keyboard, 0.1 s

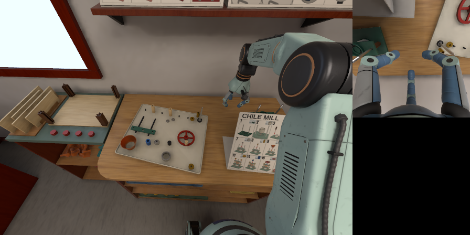R 288 505 514, 1 100 0, -83 0 56, 55, tips 0 -37 146, 30 17 146, -30 17 146. Base. Camera 701, 0 77 63, 100 0 0

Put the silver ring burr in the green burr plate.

> a26 f3 s4 e1 z5
